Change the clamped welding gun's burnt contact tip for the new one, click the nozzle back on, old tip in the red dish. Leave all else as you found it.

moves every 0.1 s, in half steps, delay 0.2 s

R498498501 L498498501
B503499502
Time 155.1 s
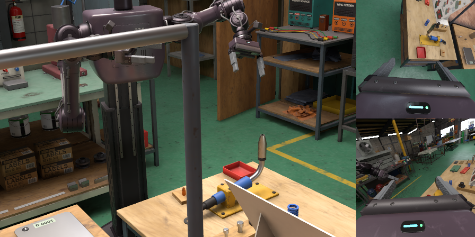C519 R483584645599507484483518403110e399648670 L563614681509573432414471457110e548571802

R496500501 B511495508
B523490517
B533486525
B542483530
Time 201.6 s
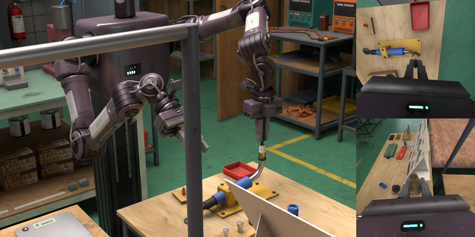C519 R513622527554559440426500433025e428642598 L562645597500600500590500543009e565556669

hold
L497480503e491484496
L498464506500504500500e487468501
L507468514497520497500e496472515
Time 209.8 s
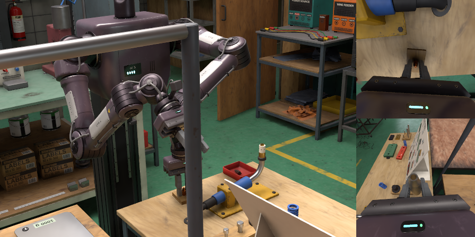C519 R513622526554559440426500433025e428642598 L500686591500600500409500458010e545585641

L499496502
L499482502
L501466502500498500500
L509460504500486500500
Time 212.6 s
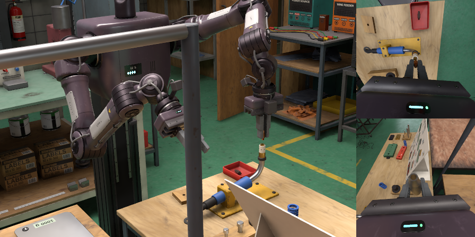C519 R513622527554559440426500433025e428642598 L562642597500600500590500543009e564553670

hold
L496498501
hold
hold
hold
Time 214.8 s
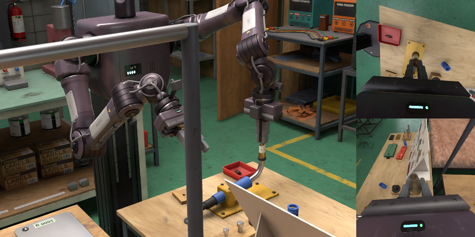C519 R513622527554559440426500433025e428642598 L562646596500600500552500414009e562550668

L498502501500604500500
L498502501500604500500e500508494
L498502501500604500500
L498502501500604500500e499504496
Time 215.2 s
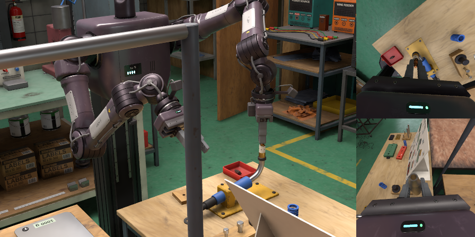C519 R513622527554559440426500433025e428642598 L562646597500600500475500403009e562550668

L498502501500606500500e502508494
L498502501500606500500
L498502501500604500500e500508494
L498502501500604500500
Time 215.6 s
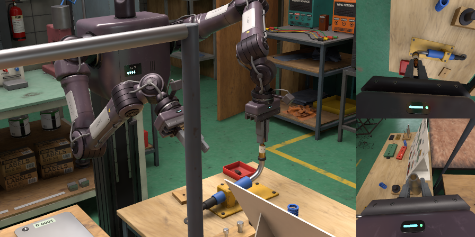C519 R513622527554559440426500433025e427642598 L562646597500600500413500450009e561550668

L498502501500604500500e500506494
L498502501500604500500
L498502501500606500500e498504493
L498502501500606500500e500510494
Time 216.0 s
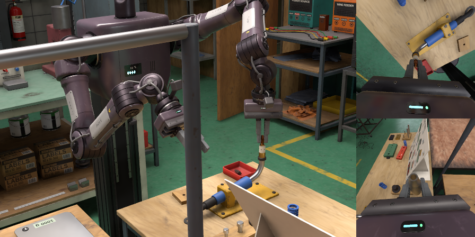C519 R513622527554559440426500433025e428642598 L562646597501600500402501517009e562550668

L498502501500604500500
L498502501500604500500e496504491
L498502501500598500500
L498502501500560500500e498504491
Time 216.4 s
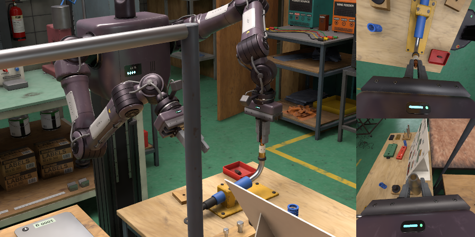C519 R513622527554559440426500433025e428642598 L562646597500600500453500588009e561550668

hold
hold
L498502501500500500500
L498502501500500500510
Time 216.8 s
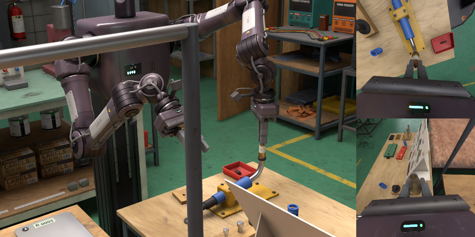C519 R513622527554559440426500433025e428642598 L562646597500600500487500599009e562550668

hold
hold
hold
hold
L498498501500500500500
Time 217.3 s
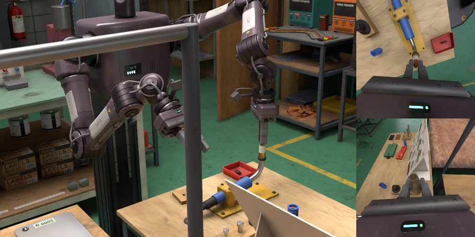C519 R513622527554559440426500433025e428642598 L562646597500600500487500599019e562550668

L497498503500492500500
L497496503500456500500
L497496503500416500500
L499498502500398500500
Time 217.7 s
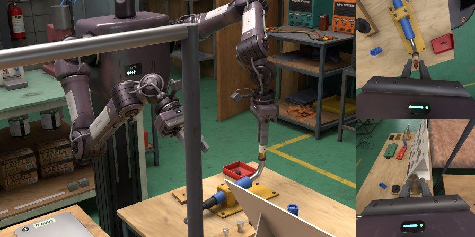C519 R513622527554559440426500433025e428642598 L562646597500600500473500596019e562551668

L500498500500396500500
L498498501500396500500
L497498503500396500500e501510496
L499498502501396498500e497502495
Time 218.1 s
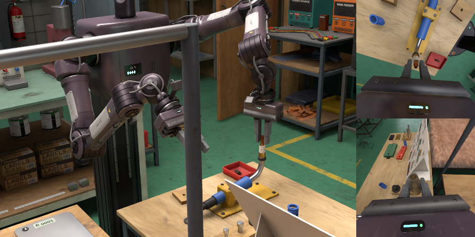C519 R513622527554559440426500433025e428642598 L562646596500600500412499548019e565556668

L498498501501396498500e496500493
L498498501498396499500e497500495
L499498502498396499500e497502495
L499498502500396500500e498504493
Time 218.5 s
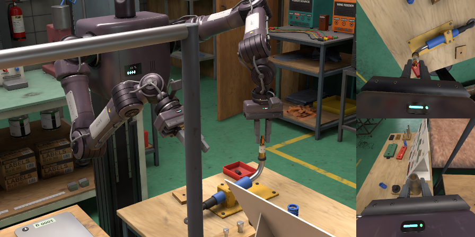C519 R513622527554559440426500433025e428642598 L562646596500600500405500470019e565556668

L497498503500396500500e496502491
L497500503500396500500e498504493
L498498501500396500500e496502493
L499498502500394500500e498504493
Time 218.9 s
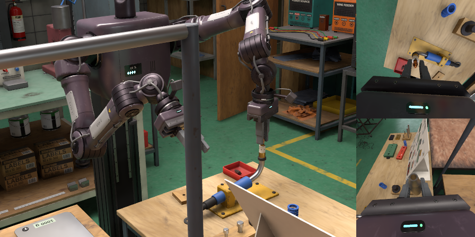C519 R513622527554559440426500433025e428642598 L562646597500600500455500411019e565556669

L499498502500396500500e498502493
L499500504500396500500e498502493
L497498503501396498500e496502493
L498498501501396498500e496504491
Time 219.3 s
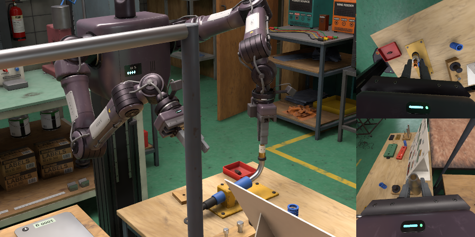C519 R513622527554559440426500433025e428642598 L562646596500600500534500406019e565556669

L498498501500396500500e496500493
L498500501500394500500e498504493
L499498502500396500500e498504493
L499498502500396500500e497502495
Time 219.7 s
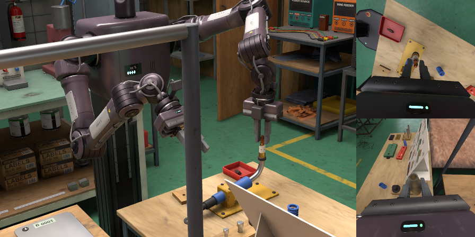C519 R513622527554559440426500433025e428642598 L562646596500600500591500459019e565556668

L499500504500396500500e497502495
L497498503500396500500e498504493
L498498501498402499500
L498498501498440499500
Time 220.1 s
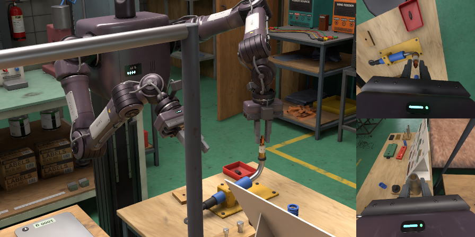C519 R513622527554559440426500433025e428642598 L562646597500600501593500538019e565556668

L499500504
L499498502500498500500
L498498501500500500480
hold
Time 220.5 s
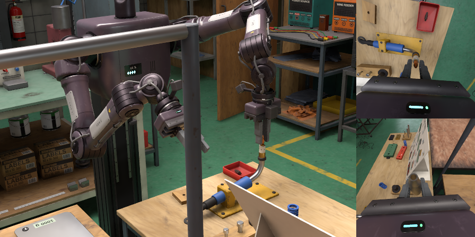C519 R513622527554559440426500433025e428642598 L562646596500600500579500561019e566558669

hold
hold
hold
hold
L498500501
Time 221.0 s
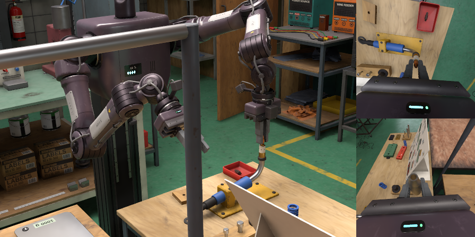C519 R513622527554559440426500433025e428642598 L562646597500600500579500561010e566558669

hold
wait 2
L498500501500544500500e490488491
L498500501500590500500
L498500501500604500500
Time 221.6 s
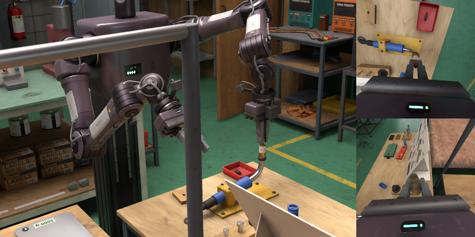C519 R513622527554559440426500433025e428642598 L562646597500600500587500549009e565556669

L498500501500604500500
L498500501500604500500e484478490
L498500501500604500500
L498500501500604500500e492494492
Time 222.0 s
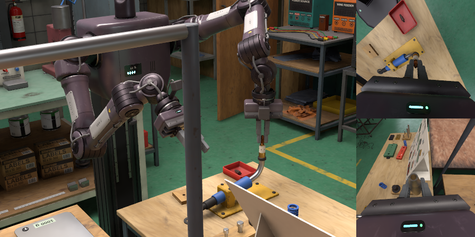C519 R513622527554559440426500433025e428642598 L562646597500600500596500472009e563552668

L498500501500604500500
L498500501500604500500e498502493
L498500501500604500500e500508494
L498500501500604500500e498506493
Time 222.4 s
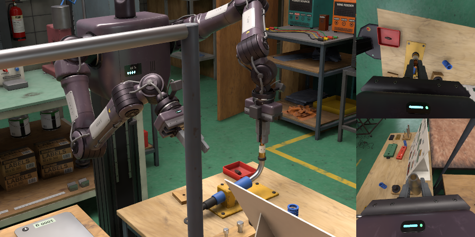C519 R513622527554559440426500433025e428642598 L562646597500600500546500411009e561550668

L498500501500606500500e500506494
L498500501500604500500e500504494
L498500501500604500500e498504493
L498500501500604500500e500508494
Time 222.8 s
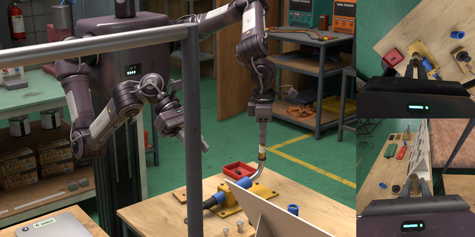C519 R513622527554559440426500433025e428642598 L562646597500600500468500405009e562550668

L498500501500604500500
L498500501500604500500e496502493
L498500501500604500500
L498500501500604500500e500506494
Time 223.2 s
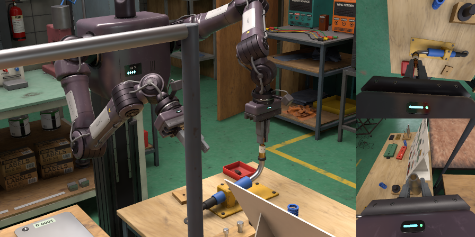C519 R513622527554559440426500433025e428642598 L562646597500600500410500457009e562550668

L498500501500604500500e502508494
L498500501500604500500e500506494
L498500501500604500500e500506494
L498500501500604500500e498504493
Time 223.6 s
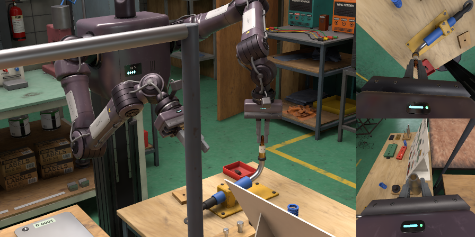C519 R513622527554559440426500433025e428642598 L562646597500600500406500535009e562550668

L498500501500604500500e498506493
L498500501500606500500
L498500501500598500510
L498500501500560500500
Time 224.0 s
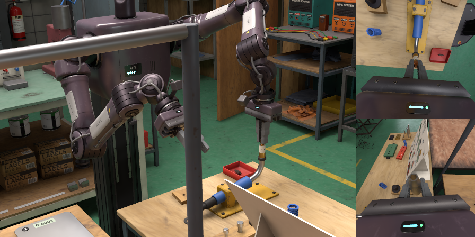C519 R513622527554559440426500433025e428642598 L562646597500600500461500592009e561550668

hold
L499498502500502500500
hold
hold
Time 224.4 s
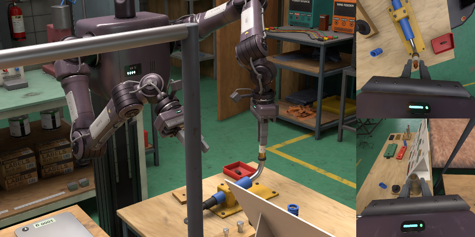C519 R513622526554559440426500433025e428642598 L562646596500600500487500599019e560548667

hold
hold
L498498501500456500500
L499498502500410500500
L499500504500396500500
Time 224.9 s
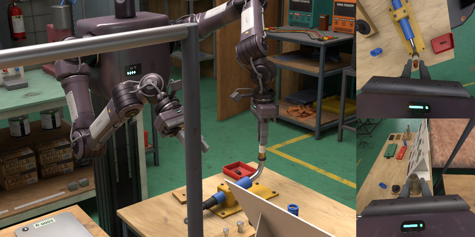C519 R513622527554559440426500433025e428642598 L562646596500600500473500596019e561549668

L499500504500396500500
L499500502500396500500
L498498501501396498500
L498498501501396498500e502512494
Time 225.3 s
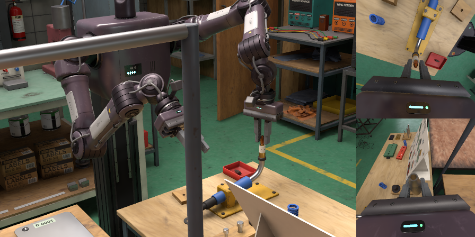C519 R513622527554559440426500433025e428642598 L562646597500600500412500547019e564555668

L497498503500396500500e499504496
L497498503500396500500e497502495
L499500502500396500500e498504493
L499498502500394500500e498502493
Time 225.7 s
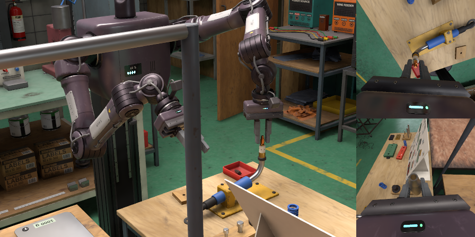C519 R513622527554559440426500433025e428642598 L562646597500600500405500470019e565556668

L498498501501394498500e497502495
L498500501501396498500e496502493
L498500501500396500500e497502495
L499498502498396499500e497500495
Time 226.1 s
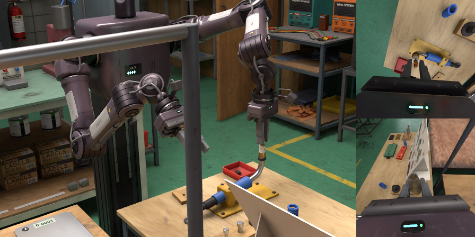C519 R513622527554559440426500433025e428642598 L562646597500600501456501410019e565556668

L499498504500396500500e497500495
L497498503500396500500e498502493
L498498501500396500500e498504493
L498498501500394500500e496504491
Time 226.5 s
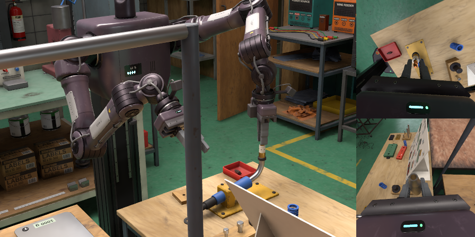C519 R513622527554559440426500433025e428642598 L562646597500600500525500403019e565556669

L499498502500394500500e498504493
L499498502500396500500e496500493
L499500504500396500500e498504493
L497498503500396500500e498504493
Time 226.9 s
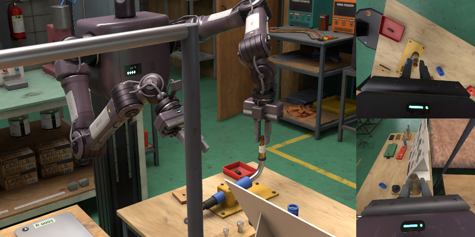C519 R513622527554559440426500433025e428642598 L562646596500600500592500460019e565556668

L497498503500396500500e498504493
L498498501500396500500e496502493
L499500502500402500500e496500493
L499498502500440500500
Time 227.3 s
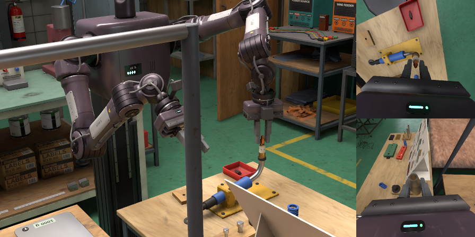C519 R513622527554559440426500433025e428642598 L562646597500600500592500538019e565556669

L498498501500480500500
hold
L498498501500500500480
hold
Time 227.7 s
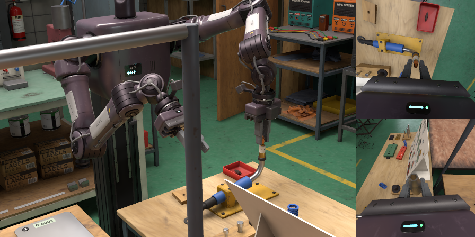C519 R513622527554559440426500433025e428642598 L562646596500600500579500562019e565556668

hold
hold
hold
hold
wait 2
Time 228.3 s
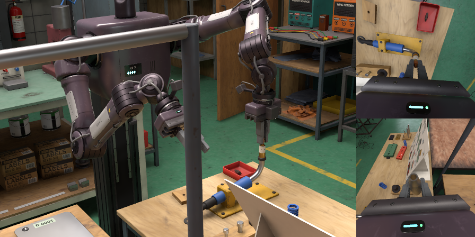C519 R513622527554559440426500433025e428642598 L562646597500600500579500562009e565556668

L498498501500546500500
L498500501500590500500
L498500501498602499500e487480493
L498500501500604500500
L498500501500606500500
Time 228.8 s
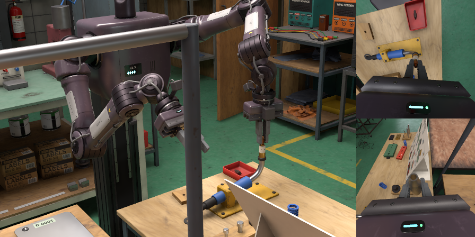C519 R513622527554559440426500433025e428642598 L562646597500600500599500512009e563553668

L498498501500606500500e495494497
L498498501500604500500e499504496
L499498502500604500500
L499500502500606500500e497502495
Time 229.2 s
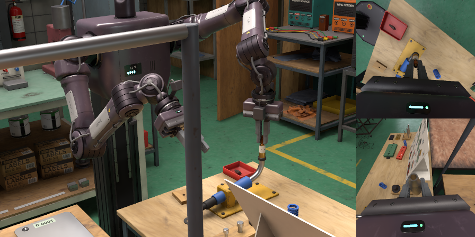C519 R513622527554559440426500433025e427642598 L562646597500600501577500437009e562551668

L499500502500604500500
L499500502500604500500e499506496
L499500502500604500500
L499500502500604500500e500506494
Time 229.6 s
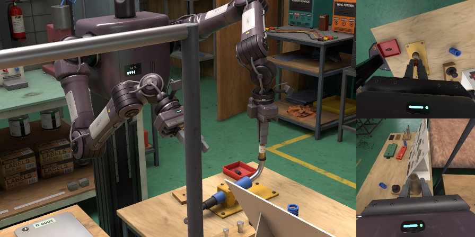C519 R513622527554559440426500433025e428642598 L562646597501600500507500400009e562550668

L498500501500606500500e502510494
L498500501500604500500
L498498501500604500500e496500493
L498498501502606501500
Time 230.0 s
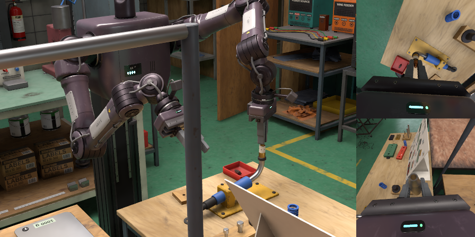C519 R513622527554559440426500433025e428642598 L562646597500600500433500425009e562550668

L498498501500606500500e500506494
L498500501500604500500
L498500501500604500500e498506491
L498500501500604500500e502510494
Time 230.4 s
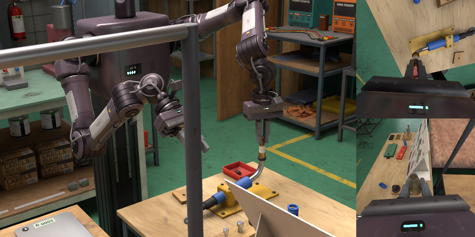C519 R513622527554559440426500433025e428642598 L562646597500600500400500497009e561550668

L498500501500604500500e498504493
L498500501500604500500e500506494
L498500501500604500500e498506491
L498500501500606500500e498506493
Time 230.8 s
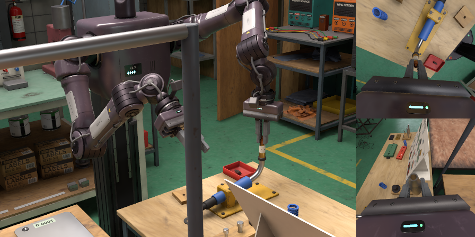C519 R513622527554559440426500433025e428642598 L562646597500600500428500570009e562550668

L498498501500598500510
L498498501500560500500
hold
L498498501500502500500
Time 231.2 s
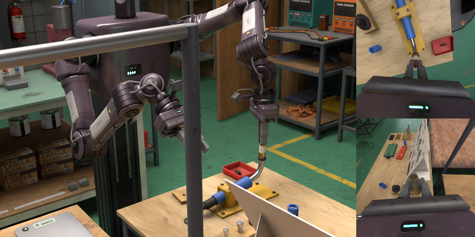C519 R513622527554559440426500433025e428642598 L562646597500600500487500599009e561550668

hold
hold
hold
hold
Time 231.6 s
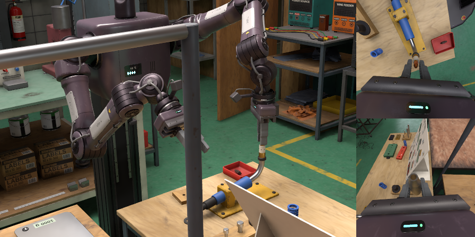C519 R513622527554559440426500433025e428642598 L562646596500600500488500599019e561549668

hold
hold
L499500504
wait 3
L499498502500456500500
L499498502500412500500
L499498504500396500500
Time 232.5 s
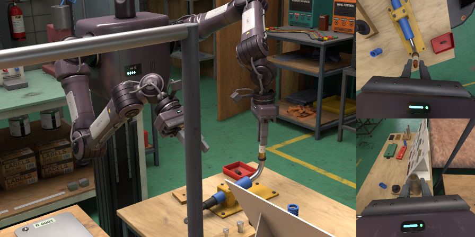C519 R513622527554559440426500433025e428642598 L562646597500600500474500597019e562550668

L499498504500396500500
L498498501500396500500
L498498501501396498500e504518493
L497500503501396498500e498504493
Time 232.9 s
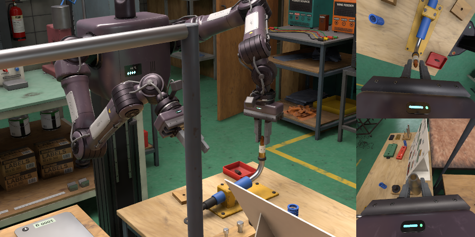C519 R513622527554559440426500433025e428642598 L562646597500600500413500549019e565556669

L498500501500396500500e497502495
L498498501500396500500e497502495
L499498502500396500500e499504496
L499498504500396500500e497500495
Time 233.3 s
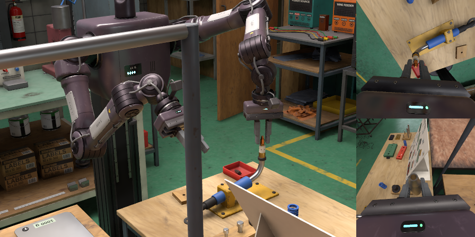C519 R513622527554559440426500433025e428642598 L562646597500600500404500470019e565556668

L497498503500396500500e497502495
L498498501501396498500e496502493
L499498502501396498500e498504493
L498498501498396499500e498500493
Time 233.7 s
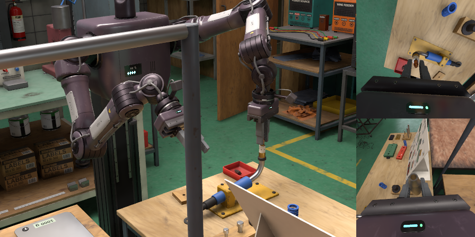C519 R513622527554559440426500433025e428642598 L562646597500600501455500411019e565556669

L498500501500396500500e498502493
L499498504500394500500e496500493
L498498501500394500500
L498498501500396500500e498504493
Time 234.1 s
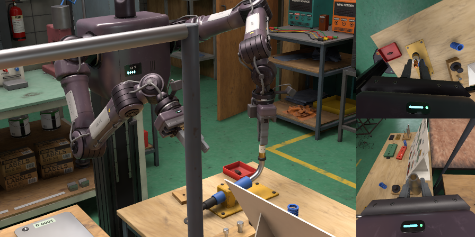C519 R513622527554559440426500433025e428642598 L562646597500600500533500406019e565556669

L499500504500396500500e496500493
L499498504500396500500e496498493
L498498501500396500500e498504493
L498498501500396500500e496502493
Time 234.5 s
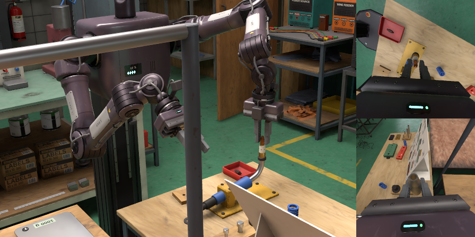C519 R513622527554559440426500433025e428642598 L562646597500600500591500459019e565556669

L497500503500396500500e498504493
L499498502501396498500e496500493
L499498502500402500500
L498498501500440500500
